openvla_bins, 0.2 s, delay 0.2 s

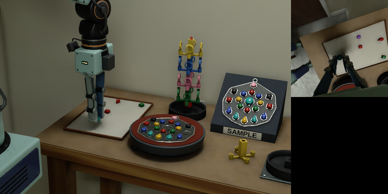R -132 41 1291, -1 93 37, 41 -33 85, 21. Base. Camera 575, 2 -93 -38

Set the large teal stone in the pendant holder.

157 121 111 128 127 128 28 128 128 128
